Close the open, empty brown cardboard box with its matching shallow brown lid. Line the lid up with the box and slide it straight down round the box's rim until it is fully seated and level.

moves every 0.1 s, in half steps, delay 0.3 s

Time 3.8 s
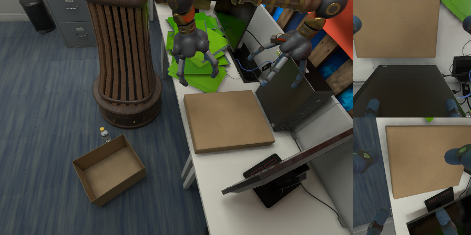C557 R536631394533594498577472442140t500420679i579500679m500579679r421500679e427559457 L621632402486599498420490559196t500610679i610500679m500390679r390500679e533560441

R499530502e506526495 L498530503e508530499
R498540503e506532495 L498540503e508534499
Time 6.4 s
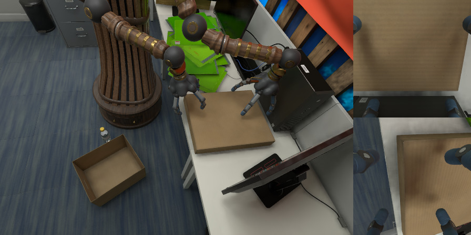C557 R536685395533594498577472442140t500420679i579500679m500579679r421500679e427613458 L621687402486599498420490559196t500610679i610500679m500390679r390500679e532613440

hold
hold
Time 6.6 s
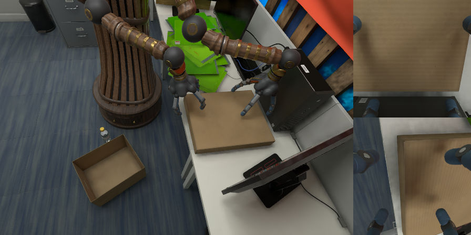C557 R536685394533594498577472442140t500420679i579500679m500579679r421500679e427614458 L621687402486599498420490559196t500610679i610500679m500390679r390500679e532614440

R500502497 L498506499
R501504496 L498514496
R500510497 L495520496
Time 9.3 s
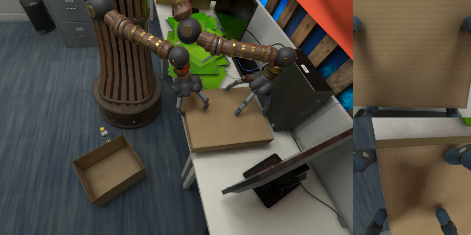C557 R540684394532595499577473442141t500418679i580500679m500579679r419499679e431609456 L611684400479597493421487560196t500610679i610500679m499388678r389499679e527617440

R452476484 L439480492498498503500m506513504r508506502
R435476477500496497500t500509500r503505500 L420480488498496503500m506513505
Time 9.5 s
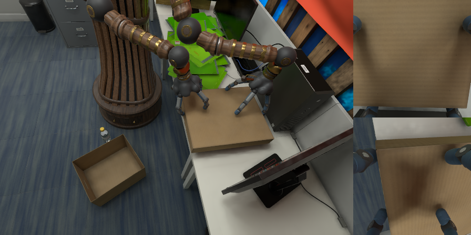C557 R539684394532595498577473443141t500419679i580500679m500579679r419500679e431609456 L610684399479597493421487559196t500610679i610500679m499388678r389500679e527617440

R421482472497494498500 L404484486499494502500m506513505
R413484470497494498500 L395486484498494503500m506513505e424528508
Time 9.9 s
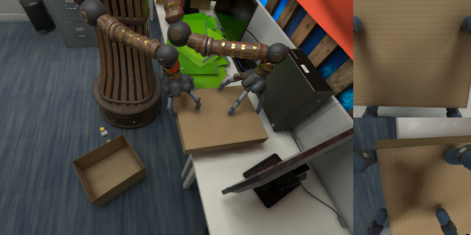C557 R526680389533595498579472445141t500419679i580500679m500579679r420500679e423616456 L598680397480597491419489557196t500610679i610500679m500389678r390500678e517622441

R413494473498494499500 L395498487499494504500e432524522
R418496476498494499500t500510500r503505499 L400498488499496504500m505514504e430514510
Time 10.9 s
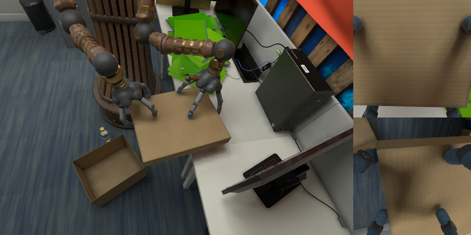C557 R474679373533594501585470457140t500420679i580500679m500579679r420501678e395631458 L545679390483597486411491546196t500610679i610500679m500390679r390501679e478637459

R408512477500492497500 L384514491498496506500e515516571
R408514479501494498500 L384514491499496504500r508503502e524512565
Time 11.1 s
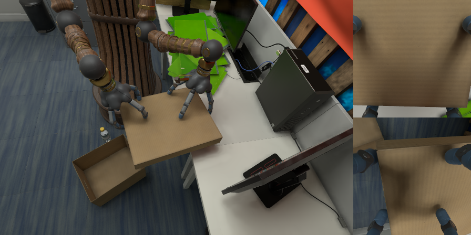C557 R464680370533594501586470460140t500420679i580500679m500579679r420501679e391633459 L534680389483597485410491543196t500610679i610500679m500390679r390501679e478642470

R410516481501494498500 L386516493499494504500
R410518481501492498500 L385516494498494506500
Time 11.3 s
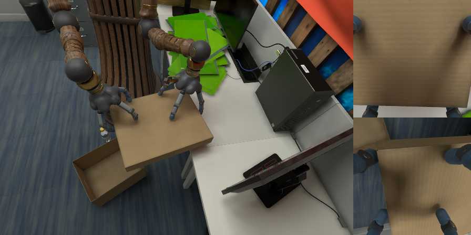C557 R453682367534594502588469463140t500420679i580500679m500579679r420501679e387634459 L522681389483597485409491540196t500610679i610500679m500390679r390501679e480645481

R409520482501492498500r504503500 L385520494498494506500
R410522483501494498500 L386522495498494506500m504514504
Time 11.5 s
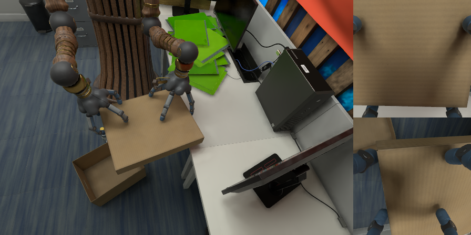C557 R442683364534594503589470465140t500420679i580500679m500579679r420501679e384634459 L511683388484598485408491537196t500610679i610500679m500390679r390500679e483646489

R412524485501494498500 L385522497498496506500
R413524483500492500500r504502500 L385524497498496506500m503514505
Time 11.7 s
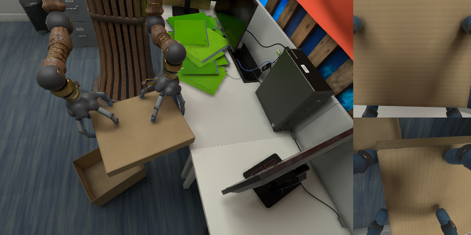C557 R432686362533594505590470468139t500420679i580500679m500579679r420501679e380634458 L500685387484598484406491534196t500610679i610500679m501390679r391500679e487647495

R412526485500492500500 L387526498499494504500
R414530486501492498500 L387526498499494504500
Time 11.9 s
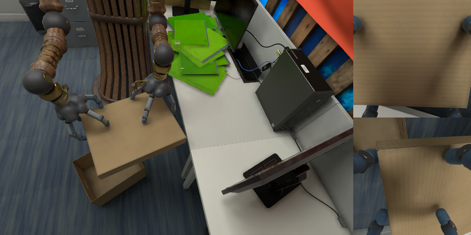C557 R422688359533594506591470470139t500420679i580500679m500579679r420501679e377634457 L489688387485597484406490531196t500610679i610500679m501390679r390500679e491647498

R415530487501494498500 L388528499499494504500
R415532487503494500500 L388530499499494504500m503515504r507503502
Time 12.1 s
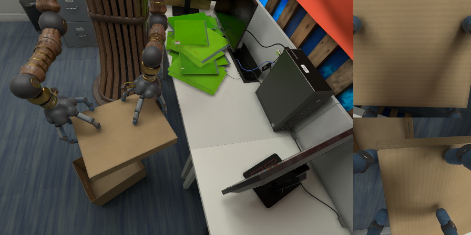C557 R411691357533594507592470473139t500420679i580500679m500579679r420500679e374634455 L477691386485597484405490529196t500610679i610500679m500390679r391500679e492647499

R417534488503492500500 L390532498498494506500
R418536489501492498500 L391534499500494507500
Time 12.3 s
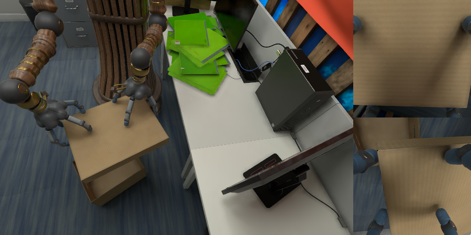C557 R401695355532594508592470476139t500420679i580500679m500579679r420500679e371633454 L466695386485597483404490526196t500610679i610500679m500390679r391500679e491647499

R426534490500494500500 L398532499499494504500r507503503
R438530494502496501500 L413526500499496504500
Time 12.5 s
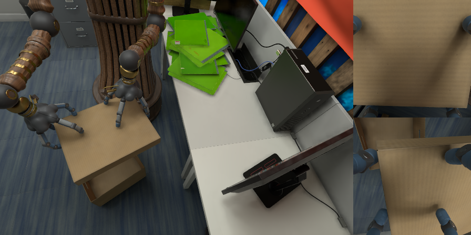C557 R391698353532594510593471479140t500420679i580500679m500579679r420500679e367632451 L456698386485598483403489523196t500610679i610500679m500390679r390500679e489647499

R454524495502496501500r505503499 L430520500499498504500
R468518499 L446516500499498504500r507502503
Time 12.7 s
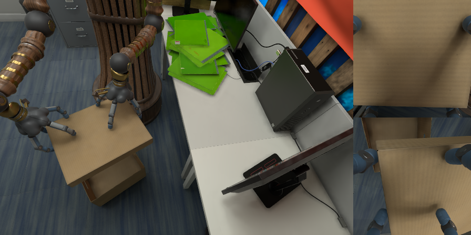C557 R382702351531594512594471482139t500420679i580500679m500579679r420500679e364630448 L445703386485598484403488520196t500610679i610500679m500390679r390500678e486647498

R483510503501498498500t500510501 L463508500
Rr504502500 L478500499
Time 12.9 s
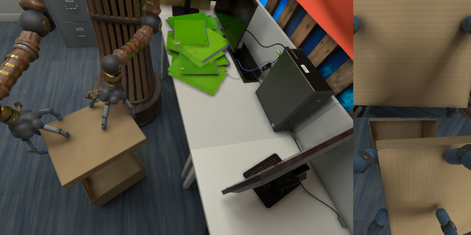C557 R375705350531594513594472483139t500420679i580500679m500579679r420500679e361628445 L437706386485598484402488518196t500610679i610500679m500390679r390501679e483647496

R505502506 L488498499r508502502
Lm504515505
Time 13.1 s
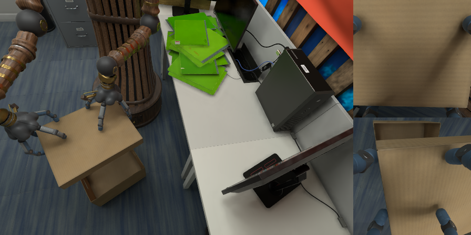C557 R371707349530594513595472484140t500420679i580500679m500579679r421500678e359627443 L433708386485598484402488516196t500610679i610500679m500390679r390500679e481647495

R508500506r504502501
Rt500509500
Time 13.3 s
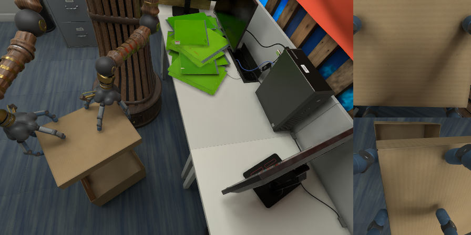C557 R371707349530594514595472485140t500420679i580500679m500579679r420500678e359626443 L432708387485598484402488516196t500610679i610500679m500390679r390500679e481647495

R508502506 L491498498m504516505
R508506506t500509499e508506499 L491502498e494506498
R508512506e508514499 L491508498r506502502e492514497
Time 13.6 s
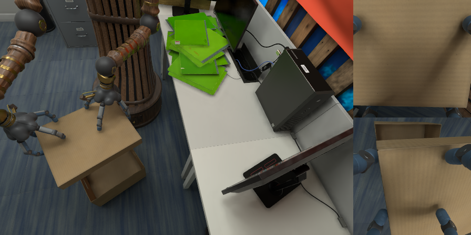C557 R370707349530595514595472485139t500420680i580500679m500579679r420500679e359626443 L432708387485598484402488517196t500610679i610500679m500389679r391500679e481647495

R508520509r505502500e503520500 L491516498e492520497
R507526508e501524498 L491522498e492524497
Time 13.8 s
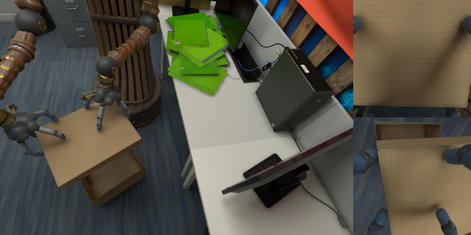C557 R370708349530595514595472485139t500420679i580500679m500579679r420500679e359626443 L432708387485598484402488516196t500610679i610500679m500390679r391500679e481647495

R508532506e500530497 L491528498m504517505e494530498
R508536506e500536497 L491534498e494536498
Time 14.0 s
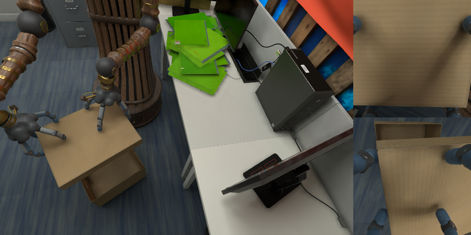C557 R371709349530595513595472485139t500420679i580500679m500579679r420500679e360628443 L432710387485598484402488516196t500610679i610500679m500389679r391500679e481649495

R507542508e501538498 L490538497m503517505e494540498
R507548508e501538496 L490544497e494540498
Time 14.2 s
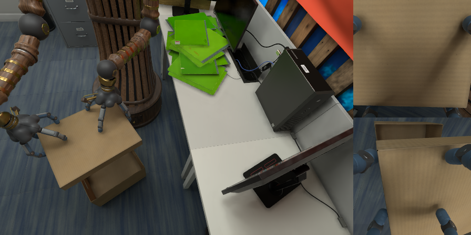C557 R371713349530595513595472485139t500420679i580500679m500579679r420500679e360631443 L432713387485598484402487516196t500610679i610500679m500390679r391500679e481651495

R508550506e501538496 L491546498r506503502e494540498
R508550506e501538496 L491546498e494540498
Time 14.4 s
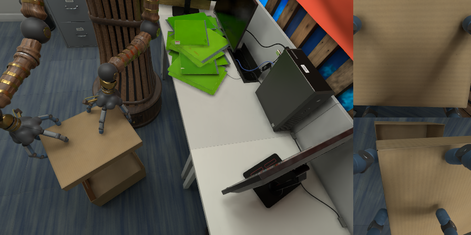C557 R371717349530595513595472485140t500420679i580500679m500579679r420500679e360635443 L432718387485598484402488516196t500610679i610500679m500390679r391500679e481656495

R507542508e500538497 L491540498e494540498
R507538508e501538498 L491534498m504517505r506502502e494540498
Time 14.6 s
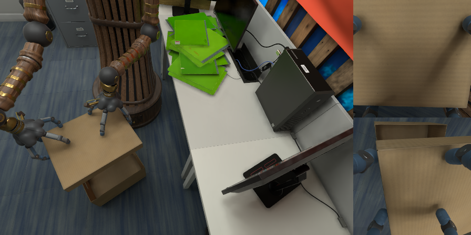C557 R371723349530595513595472485140t500420679i580500679m500579679r420500679e360639443 L432723387485598484402488516196t500610679i610500679m500390679r390500679e481660495

R508538506e501538498 L491534498e494540498
R508540506e500538497 L491536498e494540498
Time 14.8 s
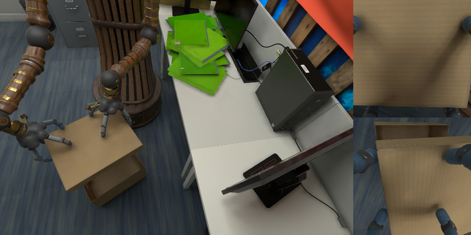C557 R371728349530595513595472485140t500420679i580500679m500579679r420500679e360644442 L432729387485598484402488516196t500610679i610500679m500390679r390500679e481665495

R506542505e500538497 L490538497e494540498
R508542506e501540498 L490538497e494540498
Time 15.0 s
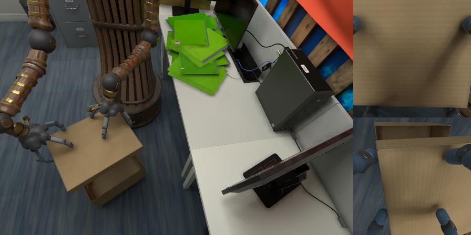C557 R371732349530595513595472485140t500420679i580500679m500579679r420500679e360648442 L432733387485598484402488516196t500610679i610500679m500390679r390500679e481669495

R508538506e501540498 L491536498e494540498
R507540508e501540498 L491536498m504518504e494540498
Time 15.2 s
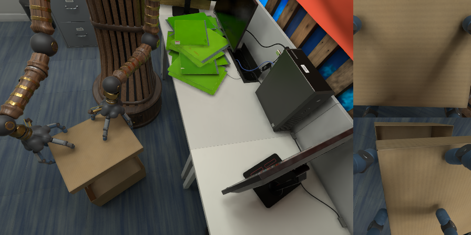C557 R371737349530595513595472485140t500420679i580500679m500579679r420500679e360653442 L432737387485598484402488516196t500610679i610500679m500390679r390500679e481674495

R507540508e501540498 L491536498e494540498
R508542506e500538497 L490538497e494540498
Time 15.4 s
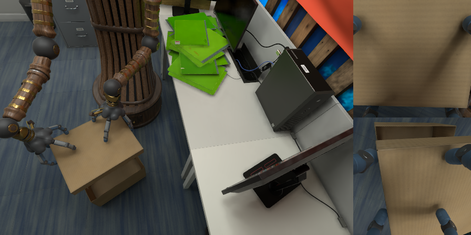C557 R371742349530595513595472485140t500420679i580500679m500579679r420500679e360657442 L432742387485598484402488516196t500610679i610500679m500390679r390500679e481679495

R508542506t500510500e501538496 L488538499498502503500m504517505e494540498
R508540506e501540498 L490536497m504517505e494540498
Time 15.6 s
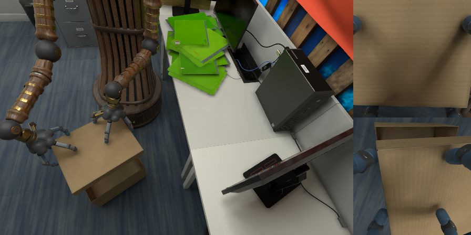C557 R371746349530595513595472485140t500420679i580500679m500579679r420500679e360662442 L432747387485598484402488516196t500610679i610500679m500391679r390500679e481683495

R508540506e501540498 L488538499e494540498
R508540506e501538498 L491536498r506502503e494540498
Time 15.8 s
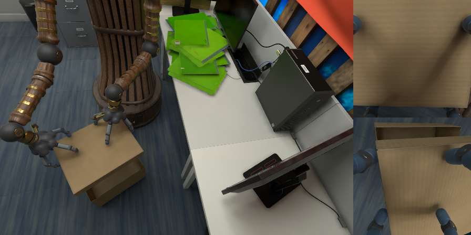C557 R371751349530595513595472485140t500420679i580500679m500579679r420500679e360667442 L432751387485598484402487516196t500610679i610500679m500391678r390500679e481688495

R508540506t500510501r505503500e501538498 L491536498m504517506e494540498
R508542506e500538497 L491538498e495540496
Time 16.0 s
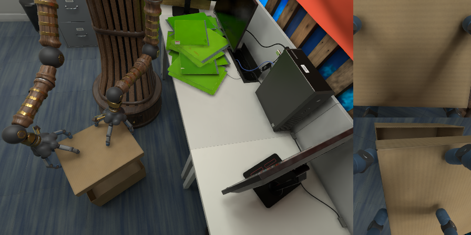C557 R371755349530595513595472485140t500420679i580500679m500579679r420500679e360671442 L432756387485597484402487516196t500610679i610500679m500390678r390500679e481692495

R505542506e501538498 L490538497m505517506e495540496
R505538506e501540498 L491536498e492540497
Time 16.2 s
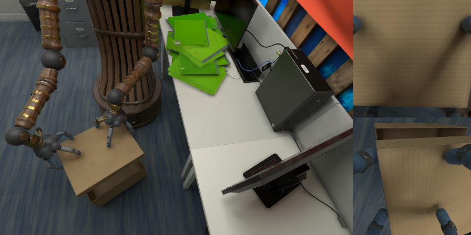C557 R371760349530595513595472485140t500420679i580500679m500579679r420500679e360676442 L432760387485597484402487516196t500610679i610500679m500390678r390500679e481697495

R508540506t500510500e501540498 L491536498m505518505r507502502e492540497
R508540506e501540498 L488536499e492540497
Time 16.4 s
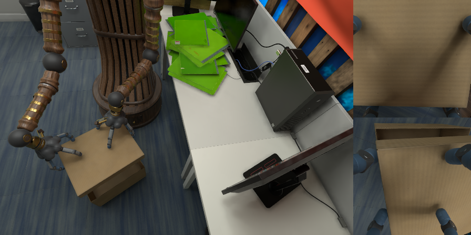C557 R371765349530595513595472485140t500420679i580500679m500579679r420500679e360680442 L432765387485597484402487516196t500610679i610500679m500390679r390500679e481702495

R508540506e501540498 L490538497e492540497
R508542506t500510499e501540498 L490538497e495540496
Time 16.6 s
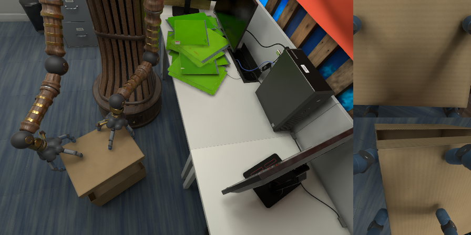C557 R371769349530595513595472485139t500420679i580500679m500579679r420500679e360685442 L432770387485597484402487516196t500610679i610500679m500390679r390500679e481706495

R508542506e501540498 L488538499e495540496
R508542506e501540498 L491536498e494540498
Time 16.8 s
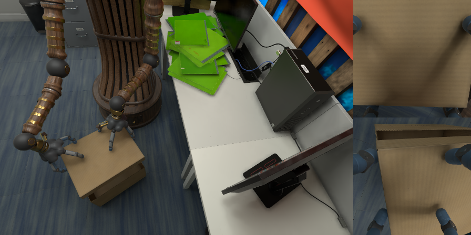C557 R371774349530595513595472485140t500420679i580500679m500579679r420500679e360690442 L432774387485597483402488516196t500610679i610500679m500390679r390500679e481711495

R508540506e501540498 L490536497r507502502e492540497
R508542506e501540498 L490538497e494540498
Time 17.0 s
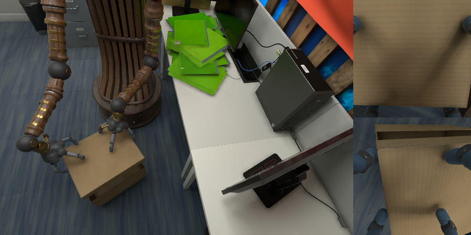C557 R371778349530595513595472485140t500420679i580500679m500579679r420500679e360694442 L432779387485597483402488516196t500610679i610500679m500390679r390500679e481715495

R508540506e501540498 L491536498r506502501e495540496
R508542506e500540497 L488538499m504517504e494540498
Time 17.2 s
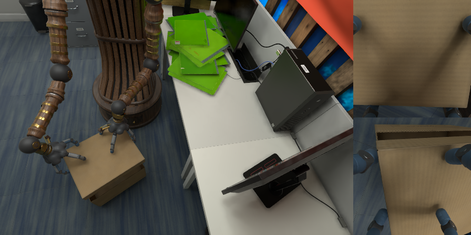C557 R371783349530595513595472485139t500420679i580500679m500579679r420500679e360699442 L432783387485597484402487516196t500610679i610500679m500390679r390500679e481720495

R508540506e500540497 L490538497e494540498
R506540505e501540498 L490538497e494540498
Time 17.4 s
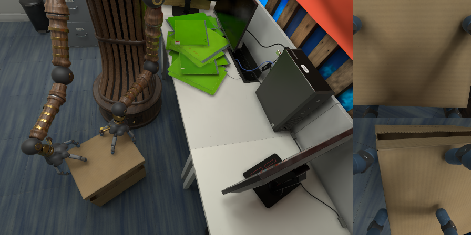C557 R371788349530595513595472485139t500420679i580500679m500579679r420500679e360703442 L432788387485597484402487516196t500610679i610500679m500390679r390500679e481725495

R508540506e501540498 L490536497m504517505e495540496
R508542506e500540500 L488538499r506502503e495540496
